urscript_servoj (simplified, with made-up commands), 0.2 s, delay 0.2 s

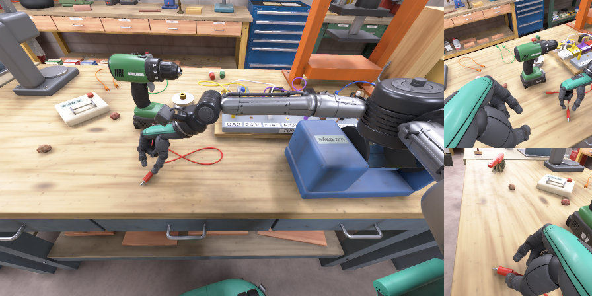R joints 90 37 -94 105 92 -36 32, 440 80 38, -33 40 -85, 73 68 3, 10, tips 15 29 125, 16 64 125, 6 44 74, -10 40 66, -22 39 60. L joints 15 99 16 106 129 -71 12, 426 297 280, -16 -45 -88, -95 31 1, 10, tips 15 -29 124, 15 -65 126, 7 -43 74, -10 -40 66, -22 -39 59. Torso joints 247. Base. Head -14 40. Camera 134 -21 399, 66 -19 -73, -25 -97 3
right: servoj([1.5793, 0.6401, -1.6470, 1.8402, 1.6022, -0.6241, 0.5564])
right: rq_move(228)
right: set_thumb([0.015, 0.029, 0.125])
right: set_index([0.016, 0.064, 0.125])
right: set_middle([0.006, 0.044, 0.074])
right: set_ring([-0.010, 0.040, 0.066])
right: set_little([-0.022, 0.039, 0.060])
left: servoj([0.2685, 1.7361, 0.2743, 1.8587, 2.2543, -1.2362, 0.2107])
left: rq_move(228)
left: set_thumb([0.015, -0.029, 0.124])
left: set_index([0.015, -0.065, 0.126])
left: set_middle([0.007, -0.043, 0.074])
left: set_ring([-0.010, -0.040, 0.066])
left: set_little([-0.022, -0.039, 0.059])
set_torso([0.247])
set_base([0.000, 0.000, 0.0000])
set_head([-0.2497, 0.7020])

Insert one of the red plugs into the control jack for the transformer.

right: servoj([1.5502, 0.6242, -1.6952, 1.8435, 1.5302, -0.5556, 0.5964])
right: set_thumb([0.015, 0.029, 0.124])
right: set_index([0.016, 0.065, 0.125])
right: set_middle([0.007, 0.044, 0.074])
right: set_little([-0.021, 0.039, 0.060])
left: servoj([0.2667, 1.7349, 0.2727, 1.8589, 2.2531, -1.2345, 0.2095])
left: rq_move(227)
left: set_index([0.015, -0.064, 0.126])
left: set_ring([-0.010, -0.041, 0.065])
left: set_little([-0.021, -0.039, 0.059])
set_torso([0.248])
set_base([0.000, 0.000, 0.0001])
